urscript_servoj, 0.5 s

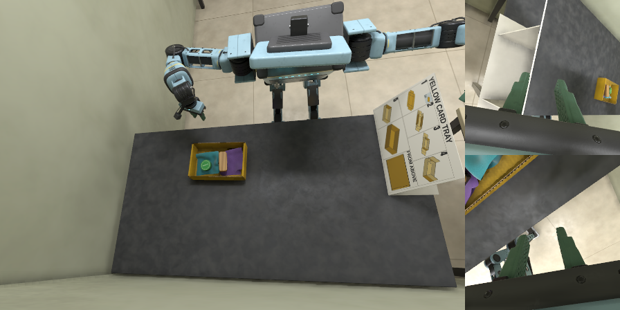R joints 124 108 -72 131 -77 105 48, 278 -479 962, 1 0 -100, -39 -92 -1, 40. L joints 147 92 -71 91 -63 100 20, 408 532 1148, 51 -44 -74, 0 -86 51, 37. Torso joints 343. Base. Camera 907 -64 2036, -36 -21 -91, -3 98 -21
servoj([2.1719, 1.8898, -1.2602, 2.2945, -1.3417, 1.8380, 0.8375]) # right
rq_move(163) # right
servoj([2.5673, 1.6129, -1.2454, 1.5877, -1.1038, 1.7387, 0.3447]) # left
rq_move(170) # left
set_torso([0.343])
set_base([0.000, 0.000, 0.0000])

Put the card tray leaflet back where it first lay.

servoj([2.4570, 1.6736, -1.3274, 1.6918, -1.0950, 1.5438, 0.2989]) # left
set_base([0.000, 0.000, -0.0002])
